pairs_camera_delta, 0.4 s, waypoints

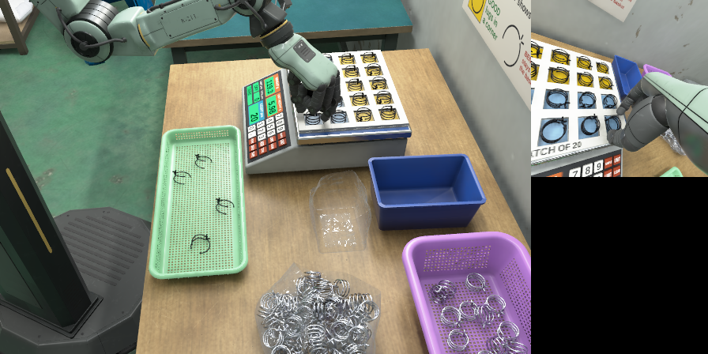R 97 -137 1083, 3 70 71, 85 36 -40, 20, tips 20 29 149, 20 84 150, 9 53 79, -13 50 71. Base. Camera 822, -4 -70 -71

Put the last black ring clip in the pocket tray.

position x=+0 y=-7 z=-7 grip=+1 thumb thumb_x=+0 thumb_y=+0 thumb_z=+0 index index_x=+0 index_y=+0 index_z=+0 middle middle_x=+0 middle_y=+0 middle_z=+9 ring ring_x=+0 ring_y=-2 ring_z=+8 | base forward=+0 left=+0 turn_left=+0.0
